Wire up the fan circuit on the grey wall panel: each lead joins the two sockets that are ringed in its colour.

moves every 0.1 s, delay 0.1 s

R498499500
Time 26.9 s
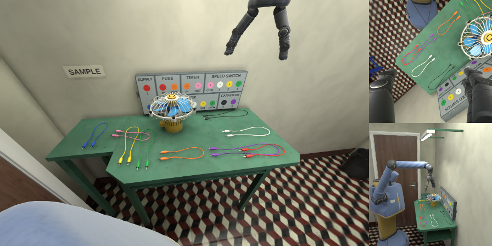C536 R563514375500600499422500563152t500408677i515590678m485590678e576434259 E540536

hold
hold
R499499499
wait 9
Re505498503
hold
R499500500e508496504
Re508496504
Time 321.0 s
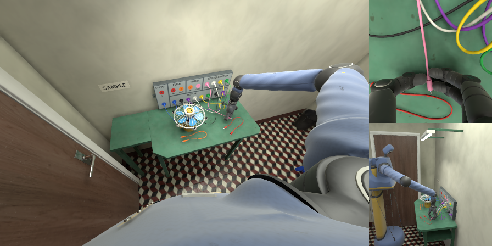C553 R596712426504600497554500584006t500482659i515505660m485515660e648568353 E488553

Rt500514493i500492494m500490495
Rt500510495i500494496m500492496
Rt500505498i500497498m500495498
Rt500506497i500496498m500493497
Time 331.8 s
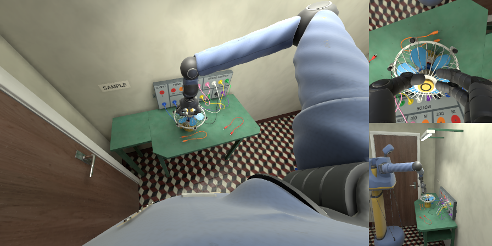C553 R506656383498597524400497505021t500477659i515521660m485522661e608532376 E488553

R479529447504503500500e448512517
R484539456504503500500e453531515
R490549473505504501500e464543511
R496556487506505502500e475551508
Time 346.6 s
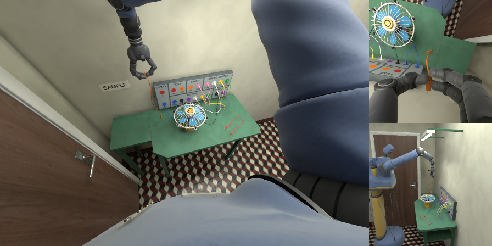C553 R443603413498600503410500457000t500486659i515506659m485512662e545491373 E488553

R489499524t500508496i500497498
R492508518t500509495i500496497
R494519513t500507496i500497498m500491496
R496528508t500508495i500496497m500490495e488519506
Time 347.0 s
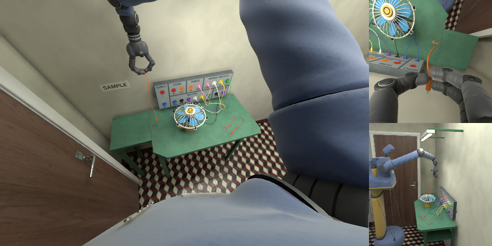C553 R438605424498600503409499457000t500486659i515506659m485511662e537494373 E488553

R497532504t500507496i500497498m500491496
R498531501t500508495i500496498m500490495
R499526499
R499515498t500507496i500497498m500491496
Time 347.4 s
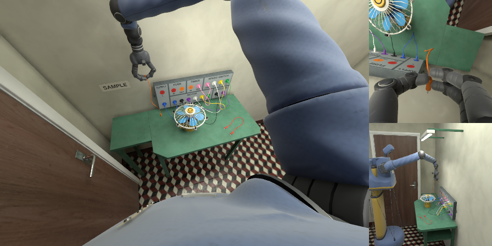C553 R437618427498600503409500457000t500486659i515506659m485512662e534502375 E488553

hold
hold
hold
hold
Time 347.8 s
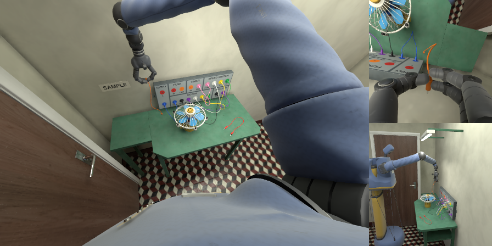C553 R437622427498600504409500457000t500486659i515506659m485512662e534505376 E488553

hold
hold
R508505497
R518513497
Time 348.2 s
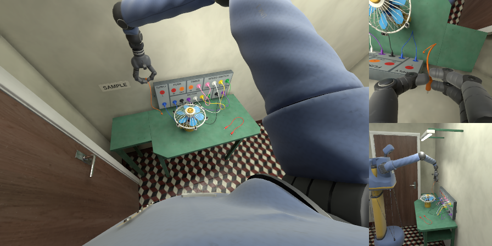C553 R437622427498600504410500457000t500486659i515506659m485512662e536505377 E488553

R530521497e523511507
R539527497500501499500e530514508
R547533497e537518509
R552536500499500500500e540519508
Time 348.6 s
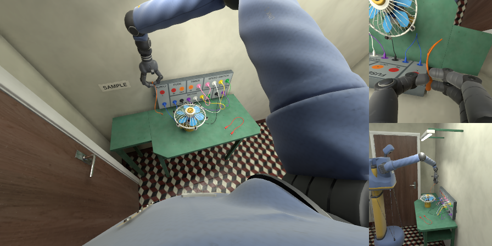C553 R451632427499600504409500458000t500486659i515506659m485512662e550510380 E488553

R554536506e540519506
R554533512
R554530519
R552526525e529519503
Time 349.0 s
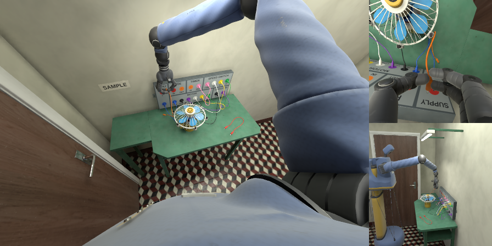C553 R472646430498600503409500458000t500486659i515506659m485512662e563515382 E488553

R548523525500500499500e521516502
R540518522t500508495m500491495
R530513516t500507496e517520502
R522509511e516522502
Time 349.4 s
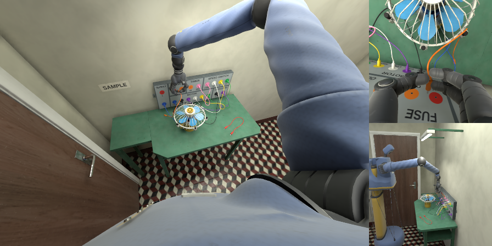C553 R493658442499600502409500458000t500486659i515506659m485512662e576523382 E488553

R514506507e508517502
R507502504
R502500500
hold
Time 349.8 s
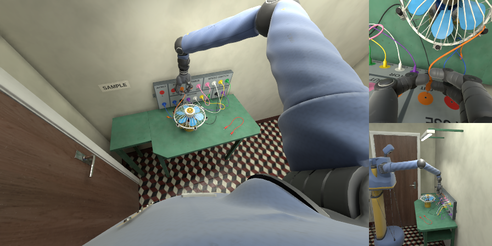C553 R498661445499600502409500458001t500486659i515507659m485511662e579527383 E488553

hold
hold
R498499503502501500500
R497500507503503501500
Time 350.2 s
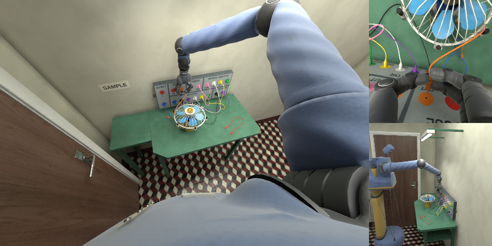C553 R499661446499600504409500458001t500486659i515507660m485511662e580527383 E488553

R496500507
R497500505502502500500t500508495
R497500503t500507496
R498501502
